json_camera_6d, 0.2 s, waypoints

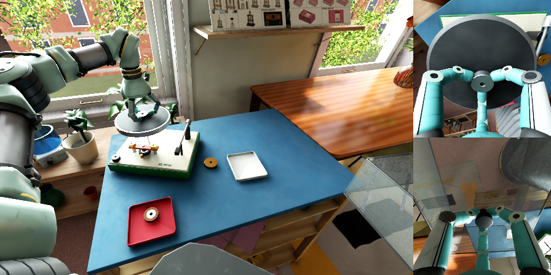R 455 108 236, 1 79 62, -91 -25 32, 15, tips 0 -13 144, 14 10 144, -13 10 145. L -233 -76 666, 0 79 62, 94 -22 27, 32, tips 0 24 132, 21 -11 132, -21 -12 132. Base. Head 24 38. Camera 533, 0 -78 -62
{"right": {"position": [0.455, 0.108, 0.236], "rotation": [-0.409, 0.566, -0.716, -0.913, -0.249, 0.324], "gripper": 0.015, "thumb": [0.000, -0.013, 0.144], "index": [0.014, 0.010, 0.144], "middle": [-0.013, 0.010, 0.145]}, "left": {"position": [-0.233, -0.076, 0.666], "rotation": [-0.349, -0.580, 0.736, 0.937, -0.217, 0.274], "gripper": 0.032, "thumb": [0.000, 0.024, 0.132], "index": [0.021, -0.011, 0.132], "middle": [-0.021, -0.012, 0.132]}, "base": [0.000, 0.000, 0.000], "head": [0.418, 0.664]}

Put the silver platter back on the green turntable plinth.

{"right": {"position": [0.455, 0.106, 0.234], "rotation": [-0.409, 0.567, -0.715, -0.913, -0.250, 0.323], "gripper": 0.041, "thumb": [0.003, 0.016, 0.124], "index": [-0.033, -0.015, 0.083], "middle": [0.032, -0.014, 0.091]}, "left": {"position": [-0.234, -0.056, 0.682], "rotation": [-0.349, -0.580, 0.736, 0.937, -0.217, 0.274], "gripper": 0.017, "thumb": [0.000, 0.007, 0.121], "index": [-0.002, 0.002, 0.115], "middle": [0.000, 0.002, 0.116]}, "base": [0.000, 0.000, 0.000], "head": [0.418, 0.664]}
